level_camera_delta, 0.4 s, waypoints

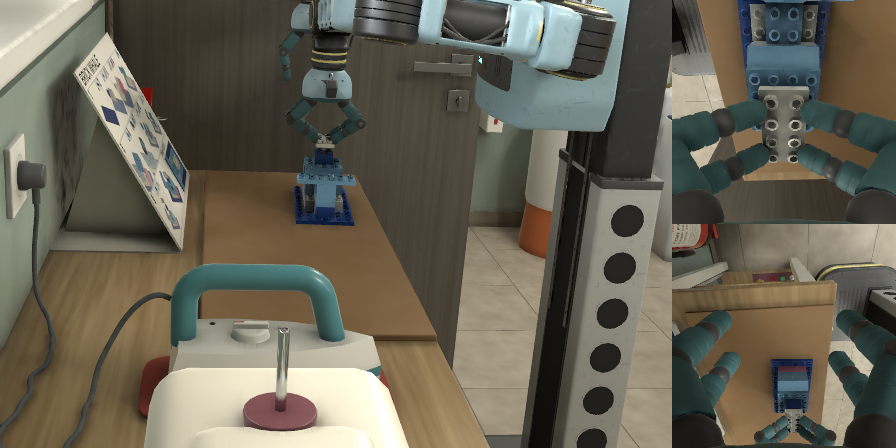R -29 310 1850, 0 100 0, 100 0 7, 76, tips 19 -46 131, 19 46 131, -19 46 131, -19 -45 131. L 3 394 1623, 0 100 0, -100 0 -8, 20, tips 19 18 108, 19 -18 109, -19 -18 109, -19 18 108. Base. Camera 506, 2 31 95, 100 -6 0

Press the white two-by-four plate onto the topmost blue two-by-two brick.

R501500500500500500499t500500500i500500500m500500500r500500500 L501503500500501500485t500497498i500506497m500506497r500494497 B500500500
